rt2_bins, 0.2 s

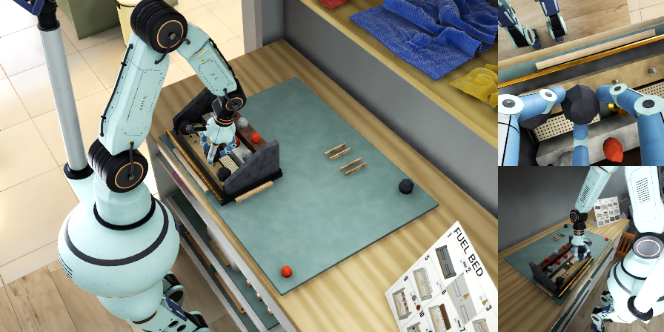R 292 82 108, -20 20 -96, 71 70 0, 39, tips 0 -28 146, 24 13 146, -24 13 146. Base. Camera -273 -1142 1436, 34 61 -72, 85 -53 -5

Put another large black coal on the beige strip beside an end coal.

0 127 128 120 128 128 128 212 128 128 128 128 128 128 128 128 128 128 128 128
